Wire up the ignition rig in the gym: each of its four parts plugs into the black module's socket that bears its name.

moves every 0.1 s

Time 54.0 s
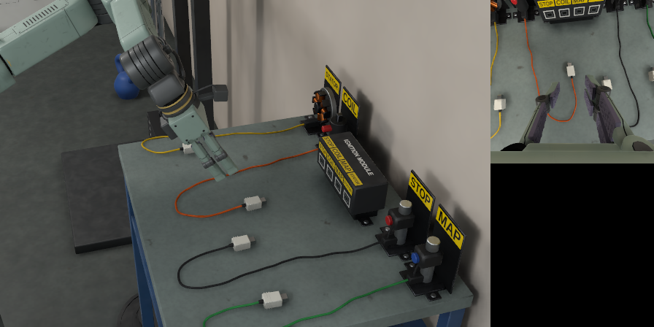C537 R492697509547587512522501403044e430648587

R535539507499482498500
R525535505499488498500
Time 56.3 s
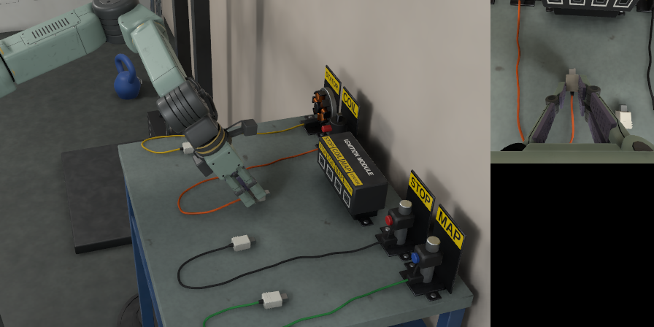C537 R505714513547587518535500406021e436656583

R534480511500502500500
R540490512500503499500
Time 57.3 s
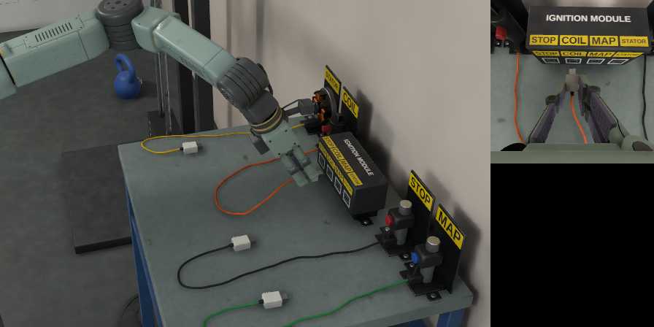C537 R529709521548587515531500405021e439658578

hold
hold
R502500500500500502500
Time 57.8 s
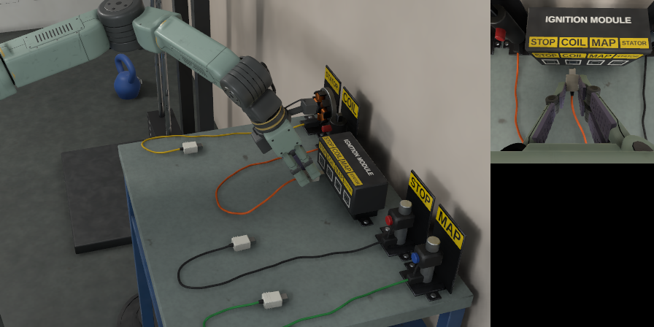C537 R530709521546587515531500405021e440659576

R508500502
R508499502
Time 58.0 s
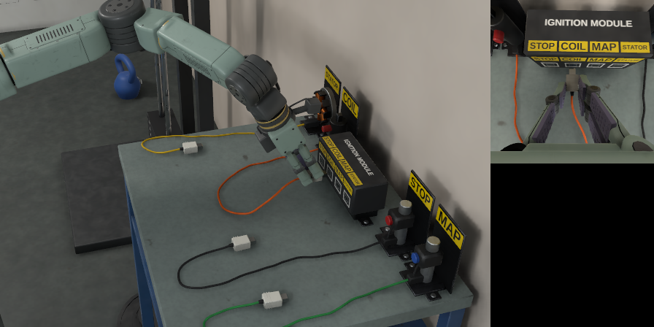C537 R532709521545588515531500405021e440659576

R508500502
R509500503501500499500
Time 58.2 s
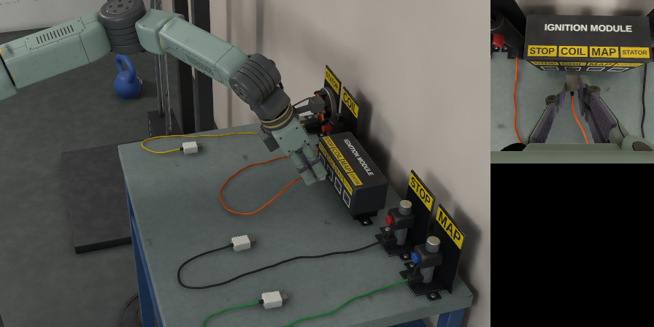C537 R534709522545588514531500405021e441659575

R510501504
R511501504501500498500
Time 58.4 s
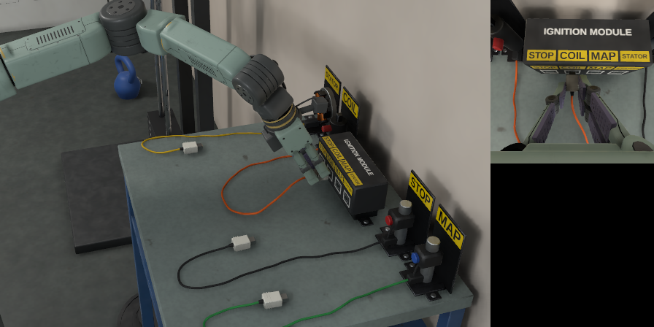C537 R535709522545588515531500405021e441659574

R510502504
R511502504501500497500
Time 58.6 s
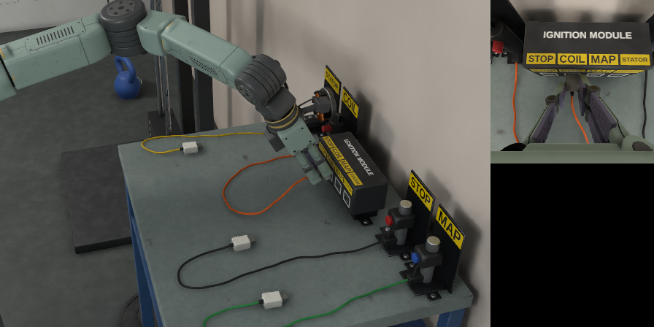C537 R536709522546588515531501405021e441660573

R510502504
hold
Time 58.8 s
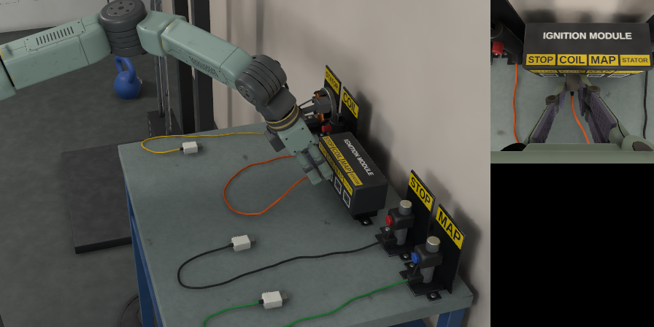C537 R536709522546587516530501405021e441660573

R509502504
R504501502499500499500
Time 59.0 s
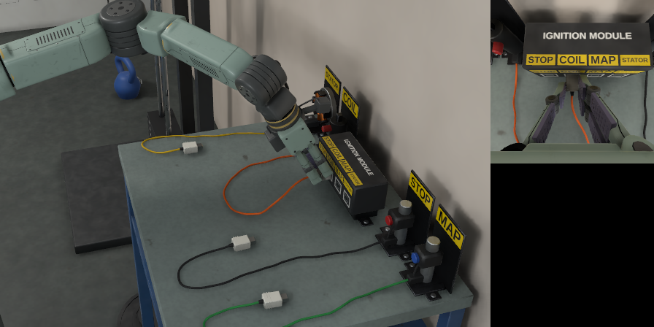C537 R536709522546588516530501405021e441660573

R500500501499500500500
R499499501
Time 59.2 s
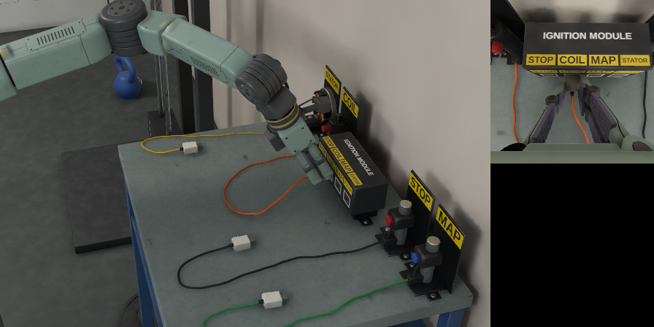C537 R536709522546588515530500405021e441660574

hold
hold
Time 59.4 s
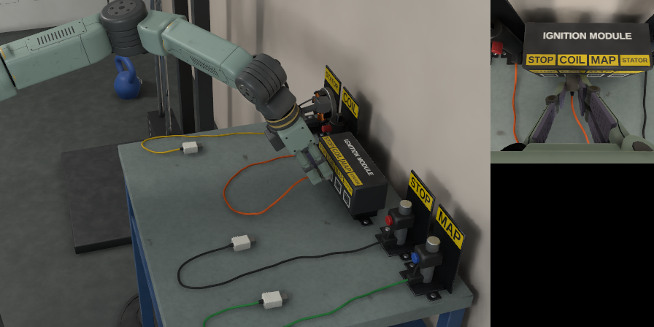C537 R536709522546588515530500405021e441659574

R500500501500499501510
R501500501
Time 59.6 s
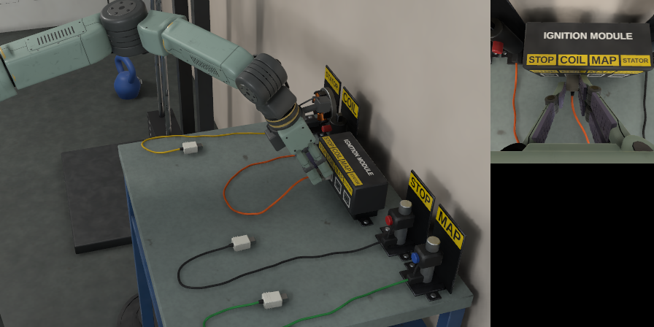C537 R536709523545588515531500405025e441660574

hold
hold
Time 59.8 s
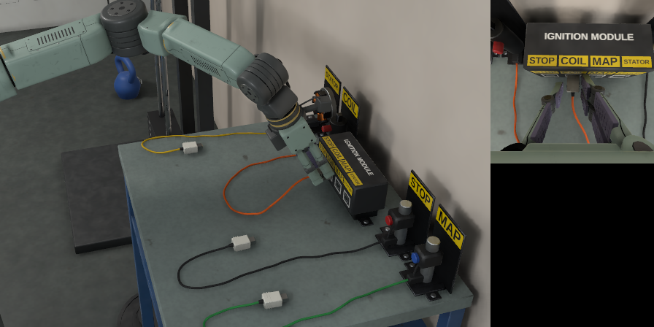C537 R537709523545588515531500405031e441660573

hold
hold
hold
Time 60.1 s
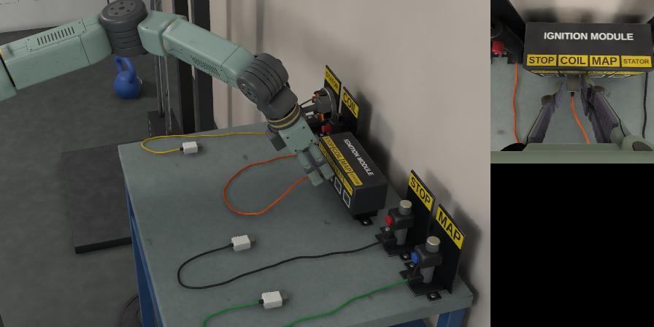C537 R536709523545588515531500405031e441660573

R493491496
R485483491500500500513
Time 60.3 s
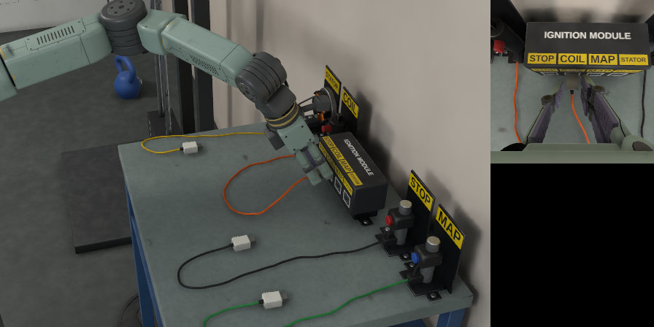C537 R535707521545588515531500405031e441659573

R475478482
R469482474500500499500
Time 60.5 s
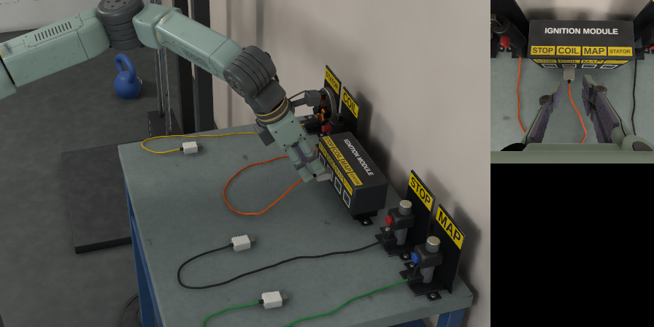C537 R529703517545588515531500405039e440656574

R464487467
R462493464
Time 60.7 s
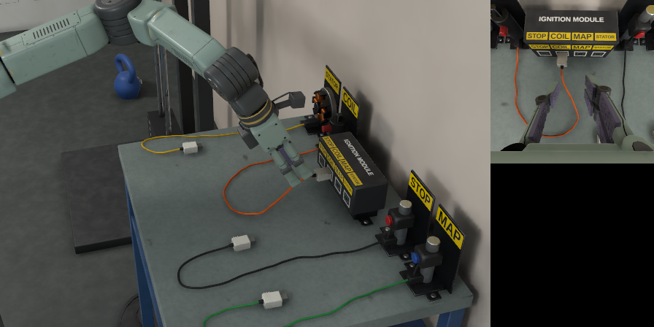C537 R524701512546587515531500405044e440653574

R462498462
R463503461500500500500
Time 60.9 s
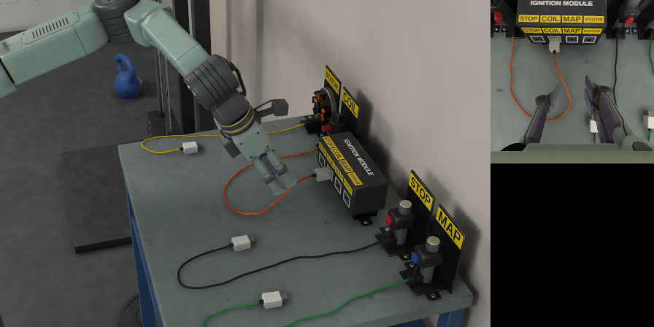C537 R516700505546587515531500405044e440651572

R464508462
R465513464500499499500
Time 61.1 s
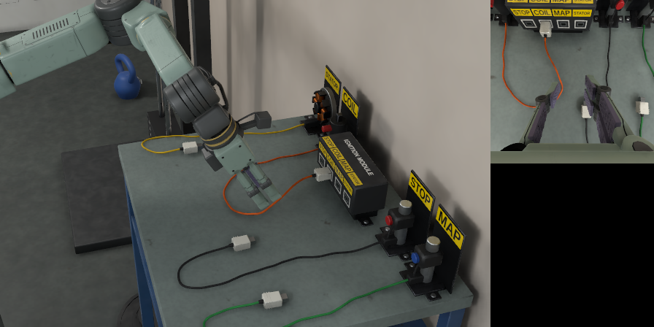C537 R507702495547587515531500405044e441651569

R468518466
R472521471500500500500
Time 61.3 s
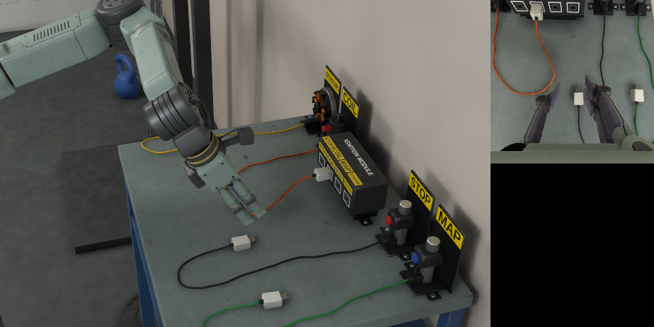C537 R501706488548586516532500405044e442651565

R480521480
R488518487
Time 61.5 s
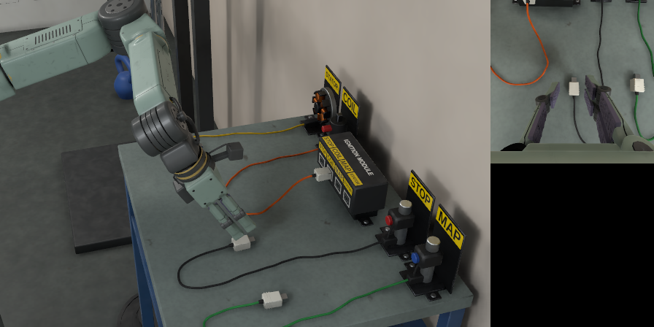C537 R497710484548587516531500405044e444653562

R494512494
R497506497
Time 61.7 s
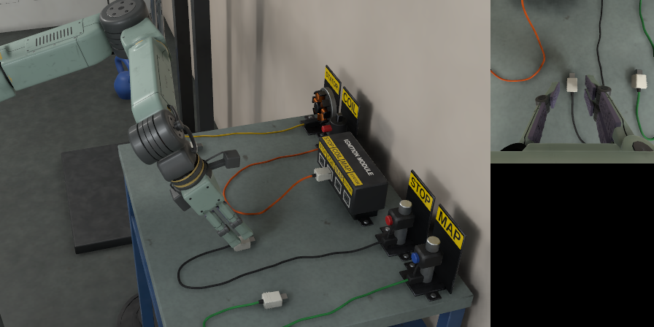C537 R496712483548587516531500405044e444654561

R499502499
hold
hold
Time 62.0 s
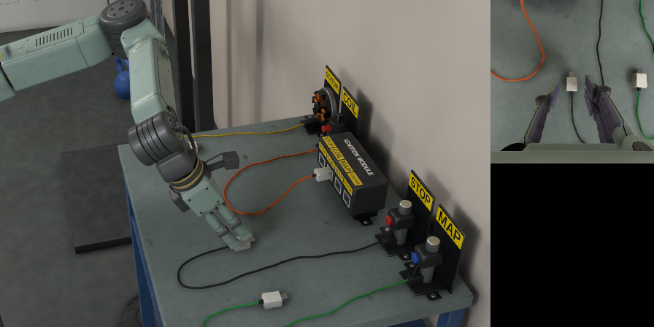C537 R496712483547587515531500405044e444654561

hold
R500504501500500500493
R500508501
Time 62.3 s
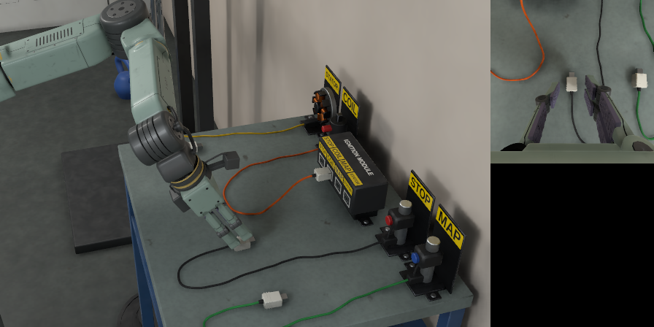C537 R496713483547587515531500405043e444654561

R500513501
R500514500501500500500
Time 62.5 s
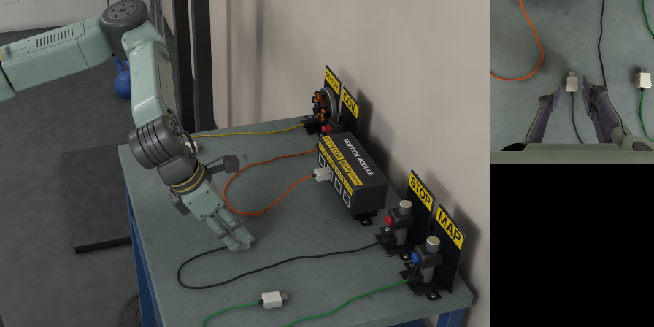C537 R496715483547587515531500405037e445655561

R500513500
R500509500500500500463
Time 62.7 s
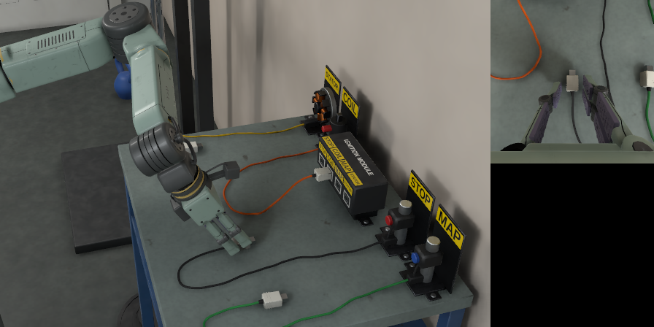C537 R496718483547587516531501405037e445657560

R500506500
R500503500
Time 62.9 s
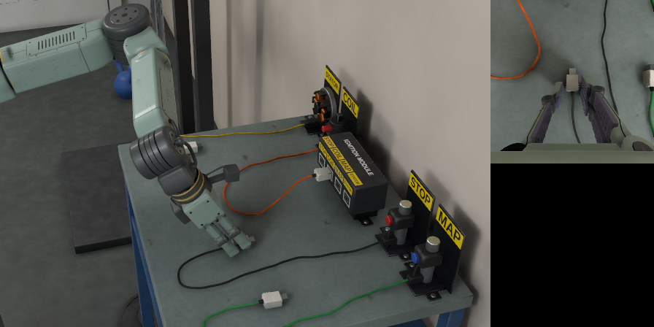C537 R496719483547587516531500405027e445657561

hold
hold
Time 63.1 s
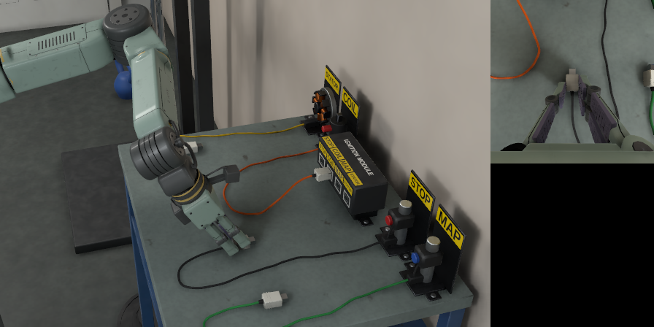C537 R496720483547587516531500405022e445657561

R503489503
R508478508
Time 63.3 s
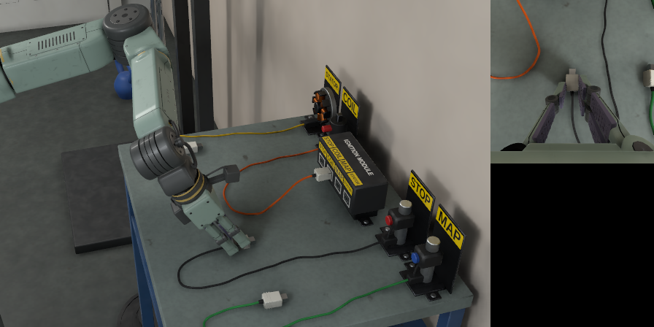C537 R497719483547587516531500405021e445657561

R514468519e493489515
R518468529e491491522
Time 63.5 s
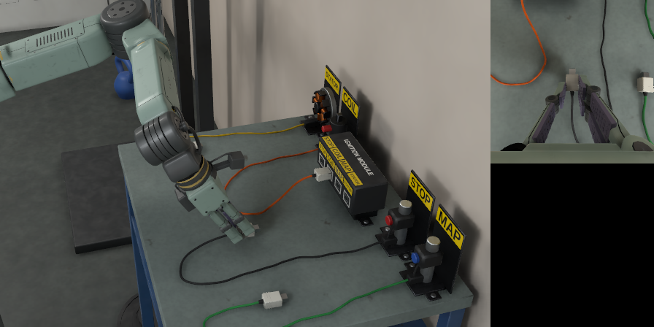C537 R498714485547587516531500405021e444655563

R522473539
R523480546
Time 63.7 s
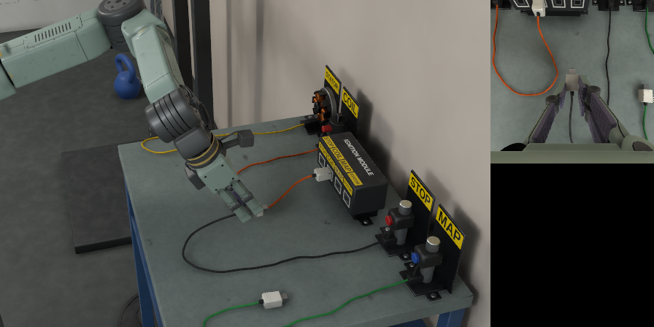C537 R503706494547587516531500405021e441653569

R522489549
R522495551
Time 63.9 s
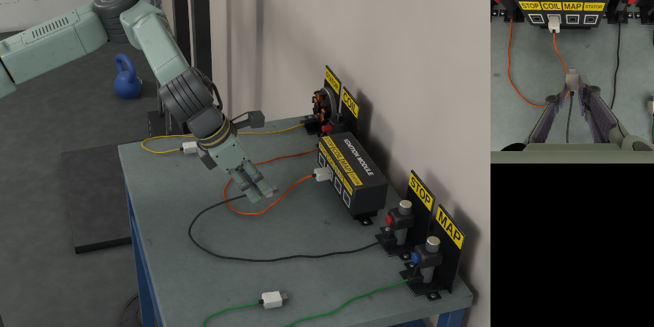C537 R508703504547587516531500405021e438652575

R523501550
R525506547
